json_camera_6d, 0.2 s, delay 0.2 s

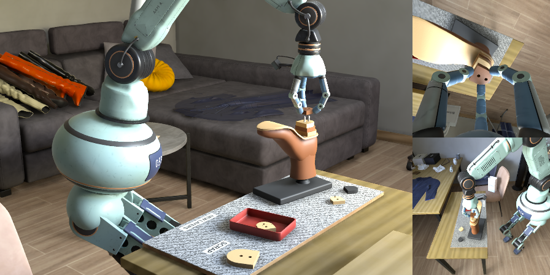R 276 -82 1649, 0 96 28, 80 -17 58, 33, tips 0 -24 146, 22 13 146, -21 12 146. Base. Camera 636, -1 -96 -28
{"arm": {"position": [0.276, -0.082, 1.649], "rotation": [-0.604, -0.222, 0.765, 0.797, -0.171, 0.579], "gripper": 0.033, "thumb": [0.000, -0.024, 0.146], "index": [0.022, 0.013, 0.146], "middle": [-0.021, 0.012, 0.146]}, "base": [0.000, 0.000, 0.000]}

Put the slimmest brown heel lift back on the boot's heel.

{"arm": {"position": [0.277, -0.074, 1.651], "rotation": [-0.611, -0.220, 0.760, 0.792, -0.173, 0.586], "gripper": 0.018, "thumb": [0.000, -0.018, 0.144], "index": [0.018, 0.010, 0.144], "middle": [-0.015, 0.006, 0.144]}, "base": [0.000, 0.000, 0.000]}
